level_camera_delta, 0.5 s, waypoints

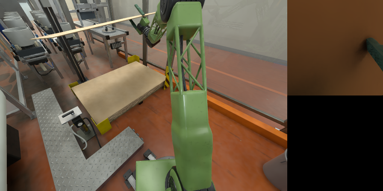R -76 100 999, -61 -61 50, -45 79 42, 104. Base. Head -3 44. Camera 1089, 0 70 72, 100 0 0

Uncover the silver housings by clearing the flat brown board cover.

R473612534506506516500 B500500500 E500500
